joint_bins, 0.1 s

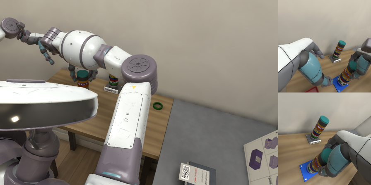R joints 141 -17 -94 76 76 -106 123, 653 362 166, 0 0 -100, 83 -56 -1, 53, tips 21 20 153, 30 94 155, 6 93 155. L joints -42 85 86 99 128 -55 12, 652 530 217, 3 -71 -70, -100 -3 -1, 50, tips 21 -10 154, 21 -106 155, 8 -54 93. Torso joints 292. Camera 16 -301 792, 71 36 -61, 53 -84 12

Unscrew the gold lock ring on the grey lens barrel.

128 128 128 128 128 128 128 109 128 130 128 128 131 128 128 131 128 128 128 128 128 128 128 128 107 128 128 128 128 128 128 128 128 128 128
